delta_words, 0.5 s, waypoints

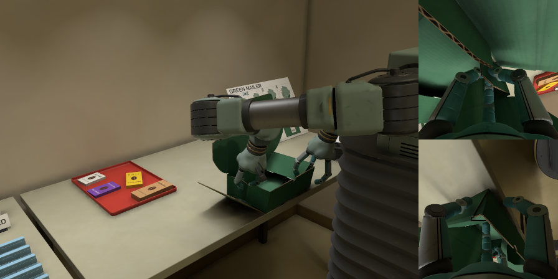R 326 530 1124, -26 94 24, -35 14 -93, 64, tips 0 -41 146, 34 19 146, -36 16 148. L 96 536 1052, -23 94 25, -72 1 -69, 0, tips 0 8 145, 1 -5 145, -8 -3 145. Base. Camera 1367, -1 33 94, 100 3 0

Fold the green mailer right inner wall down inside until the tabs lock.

R down 2 away 2 tipaway 0 close 20t500500500i500500500m523492496 L down 2 away 2 tipaway 0 open 23t500480487i477518478m527514479 B500500500
